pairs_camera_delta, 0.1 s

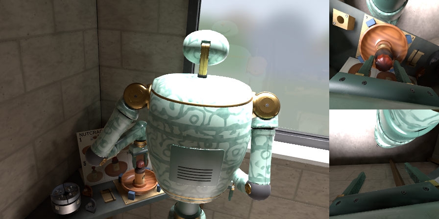R 276 452 1362, -6 92 38, -99 -10 8, 110. L -132 290 1399, -6 93 37, -80 18 -57, 55. Base. Camera 953, 5 -93 -38

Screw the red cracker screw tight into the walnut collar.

R: position x=+0 y=+0 z=+0 | L: position x=+0 y=+0 z=+0 rotation rx=+0.7 ry=-10.6 rz=-4.3 | base forward=+0 left=+0 turn_left=+0.0
